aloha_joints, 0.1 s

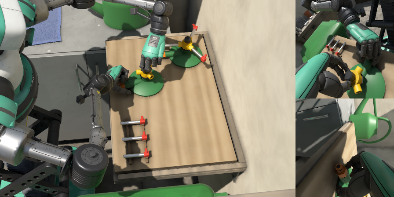R joints 82 23 -100 115 26 -44 5, 417 139 39, 66 10 -75, -14 99 1, 25, tips 15 19 124, 15 75 126, 6 44 74, -10 40 66, -21 39 60. L joints 81 44 -68 78 114 -91 -78, 503 166 118, 0 -1 -100, 38 92 -1, 11, tips 15 -35 123, 25 -68 126, 6 -54 123, -10 -40 58, -21 -40 53. Torso joints 264. Base. Camera 436 -788 1191, 4 60 -80, 100 -6 1
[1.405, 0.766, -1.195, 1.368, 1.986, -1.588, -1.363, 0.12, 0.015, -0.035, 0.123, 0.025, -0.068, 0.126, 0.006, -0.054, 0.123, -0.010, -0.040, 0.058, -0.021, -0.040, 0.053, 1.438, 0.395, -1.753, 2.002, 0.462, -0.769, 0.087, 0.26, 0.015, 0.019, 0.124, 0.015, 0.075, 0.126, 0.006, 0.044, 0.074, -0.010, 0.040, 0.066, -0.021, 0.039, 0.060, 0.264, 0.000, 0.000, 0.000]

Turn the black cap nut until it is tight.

[1.447, 0.619, -1.213, 1.196, 1.966, -1.829, -1.684, 0.00, 0.015, -0.038, 0.122, 0.023, -0.061, 0.124, 0.006, -0.058, 0.124, -0.010, -0.041, 0.057, -0.021, -0.040, 0.052, 1.438, 0.394, -1.753, 2.002, 0.462, -0.771, 0.088, 0.26, 0.015, 0.019, 0.124, 0.015, 0.074, 0.126, 0.006, 0.044, 0.074, -0.010, 0.040, 0.067, -0.021, 0.039, 0.059, 0.264, 0.000, 0.000, 0.000]
